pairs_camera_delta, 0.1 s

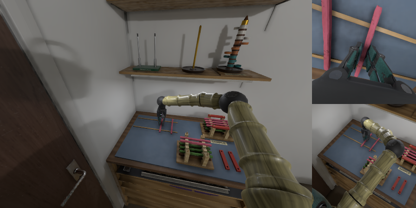R 52 176 982, 1 86 51, -98 -9 17, 23. Base. Camera 694, 0 -86 -51

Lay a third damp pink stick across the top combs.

position x=-1 y=+4 z=+3 rotation rx=+0.2 ry=+0.0 rz=+0.0 | base forward=+0 left=+0 turn_left=+0.0
